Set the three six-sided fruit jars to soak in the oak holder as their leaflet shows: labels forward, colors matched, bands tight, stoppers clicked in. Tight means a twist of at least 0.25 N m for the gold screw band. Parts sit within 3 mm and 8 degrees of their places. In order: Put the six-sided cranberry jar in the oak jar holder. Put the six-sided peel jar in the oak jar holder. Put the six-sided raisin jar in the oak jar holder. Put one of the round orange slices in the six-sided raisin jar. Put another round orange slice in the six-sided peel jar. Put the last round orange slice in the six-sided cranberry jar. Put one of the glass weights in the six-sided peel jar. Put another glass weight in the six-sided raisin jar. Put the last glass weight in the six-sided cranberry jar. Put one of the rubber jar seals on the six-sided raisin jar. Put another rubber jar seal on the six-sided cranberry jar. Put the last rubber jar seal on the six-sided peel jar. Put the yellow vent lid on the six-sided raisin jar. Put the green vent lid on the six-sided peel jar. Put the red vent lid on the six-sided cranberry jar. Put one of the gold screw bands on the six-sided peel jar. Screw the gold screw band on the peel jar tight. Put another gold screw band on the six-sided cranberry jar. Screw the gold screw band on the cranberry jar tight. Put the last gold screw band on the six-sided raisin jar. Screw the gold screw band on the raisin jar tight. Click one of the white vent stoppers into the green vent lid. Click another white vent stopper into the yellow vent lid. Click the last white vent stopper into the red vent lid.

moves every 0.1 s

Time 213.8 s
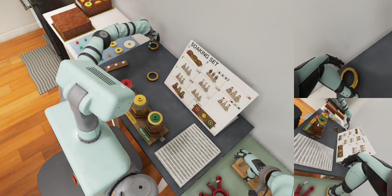C558 R590672288500600500491500600067t513500604i520579606m506579606e547630209 L517711497500600499437499422077t513505605i520416605m505416605e448651430

L501507517501491500500
L500509509501494500500
L500507503
L500503500
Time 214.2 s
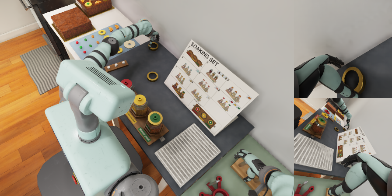C558 R590672288500600500491500600067t513500604i520579606m506579606e547630209 L517715502500600499443500418077t513505605i520416605m505416605e457658426

L499500498501500500500
hold
hold
hold
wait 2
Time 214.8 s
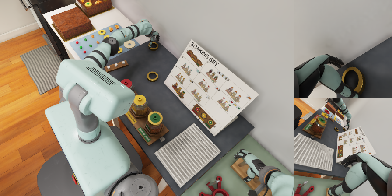C558 R590672287500600500491500600067t513500604i520579606m506579606e547630209 L517715502500600500443500418077t513505605i520416605m505416605e458658426

L498498497
hold
L498498497
hold
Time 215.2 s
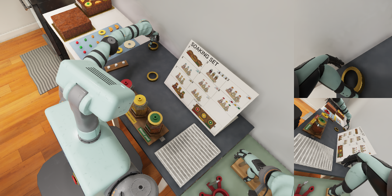C558 R590672287500600500491500600067t513500604i520579606m506579606e547630209 L517715501500600500443500418077t513505605i520416605m505416605e456657427

hold
L498503499
L497509499
L497511499
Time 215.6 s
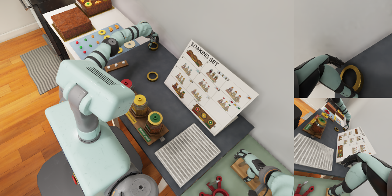C558 R590672287500600500491500600067t513500604i520579606m506579606e547630209 L517718501500600500443500418077t513505605i520416605m505416605e457659426

L498510499
L498507498
L499504497
L498501498
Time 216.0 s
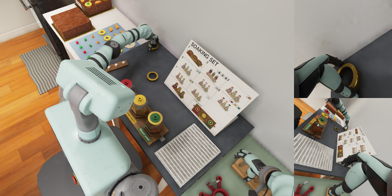C558 R590672288500600500491500600067t513500604i520579606m506579606e547630209 L517721502500600500443500418077t513505605i520416605m505416605e459662425

L498500498
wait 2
Lt500497500i500503500m500503500
Lt500495500i500505500m500505500
Lm500505500
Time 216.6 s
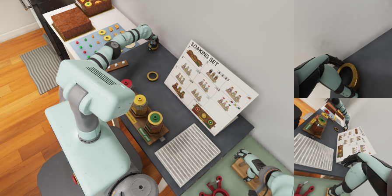C558 R590672287500600500491500600067t513500604i520579606m506579606e547630209 L517722502500600500443500418072t513503605i520419605m505418605e460663425

Lt500496500i500504500m500505500
Lt500496500i500505500m500505500
Lt499500500m500505500
Lt500495500i500501500m500502500
